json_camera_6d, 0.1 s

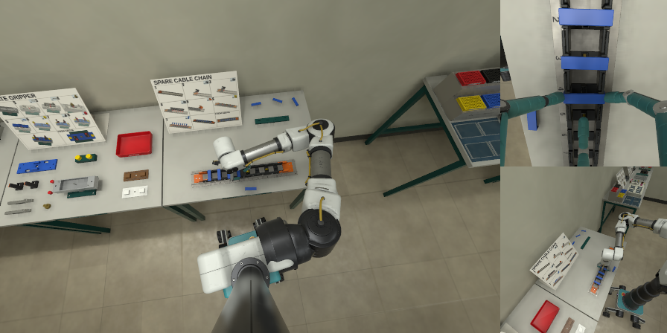R -44 24 1120, 19 33 93, 37 -90 24, 48, tips 0 -37 199, 32 20 200, -14 8 195. Base. Camera 1094, 0 -36 -93
{"arm": {"position": [-0.044, 0.024, 1.120], "rotation": [-0.910, -0.292, 0.293, 0.366, -0.899, 0.240], "gripper": 0.048, "thumb": [0.000, -0.037, 0.199], "index": [0.032, 0.020, 0.200], "middle": [-0.014, 0.008, 0.195]}, "base": [0.000, 0.000, 0.000]}

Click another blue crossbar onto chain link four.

{"arm": {"position": [-0.045, 0.024, 1.117], "rotation": [-0.910, -0.292, 0.293, 0.366, -0.899, 0.239], "gripper": 0.032, "thumb": [0.000, -0.021, 0.197], "index": [0.018, -0.001, 0.195], "middle": [-0.013, 0.008, 0.195]}, "base": [0.000, 0.000, 0.000]}
